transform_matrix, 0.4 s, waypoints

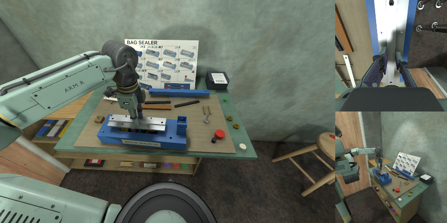R 572 108 128, 0 0 -100, -99 14 0, 19. Base. Camera 236 -3 520, 69 -2 -73, -4 -100 0
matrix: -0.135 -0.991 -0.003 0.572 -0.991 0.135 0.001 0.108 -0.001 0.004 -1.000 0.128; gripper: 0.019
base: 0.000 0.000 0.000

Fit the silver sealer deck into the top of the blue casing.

matrix: -0.136 -0.991 -0.002 0.573 -0.991 0.136 0.001 0.108 -0.001 0.002 -1.000 0.127; gripper: 0.011
